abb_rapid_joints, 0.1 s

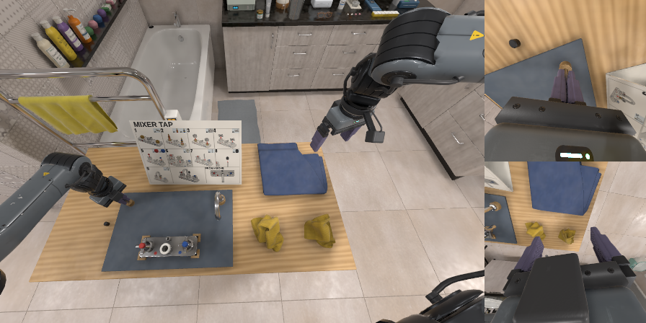R joints -24 131 25 116 -67 30 140, 421 -372 1204, 0 0 -100, 0 -100 0, 94. L joints 83 31 -111 54 -66 9 -23, 600 343 918, 0 0 -100, 66 -75 0, 7. Torso joints 761. Base. Camera 221 -23 1637, 45 -17 -87, -35 -94 0
T_ROB_R: MoveAbsJ [-24.5,130.8,24.6,116.3,-66.7,29.6,140.1], vmax, fine, tool0;
T_ROB_R: g_MoveTo 94.0;
T_ROB_L: MoveAbsJ [82.6,31.5,-111.2,53.8,-65.9,9.1,-23.5], vmax, fine, tool0;
T_ROB_L: g_MoveTo 6.7;
Set_torso [761.5];
Set_base [0.0,0.0,0.0];

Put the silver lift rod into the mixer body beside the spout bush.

T_ROB_L: MoveAbsJ [83.9,32.3,-110.8,55.4,-67.2,8.9,-23.1], vmax, fine, tool0;
T_ROB_L: g_MoveTo 0.0;
Set_base [0.0,-0.2,0.0];
